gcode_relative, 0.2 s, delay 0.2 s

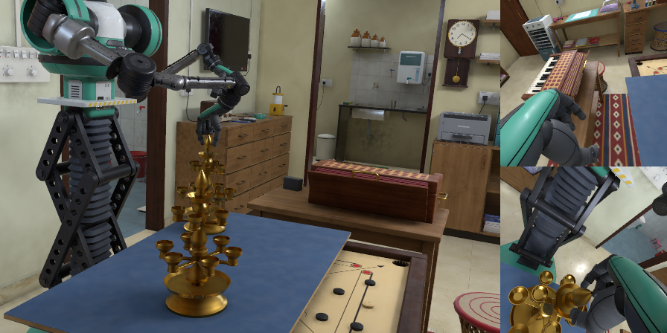R 370 96 332, 2 1 -100, -98 19 -2, 20, tips 15 22 124, 15 71 125, 6 43 74, -10 40 66, -21 39 59. L 279 461 461, 16 -33 -93, -91 -42 0, 28, tips 15 -17 124, 15 -76 126, 7 -43 74, -10 -40 66, -22 -39 60. Base. Camera 1073 -1378 581, -34 92 -20, 93 36 6

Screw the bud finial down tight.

T1 G91 G1 X0.0 Y0.0 Z0.0 A0.0 B0.0 C0.0 S13.9
T1 M100 (thumb) 0.1 1.6 0.0
T1 M100 (index) 0.1 1.4 0.3
T2 G91 G1 X0.0 Y0.0 Z0.0 A0.0 B0.0 C0.0 S28.8
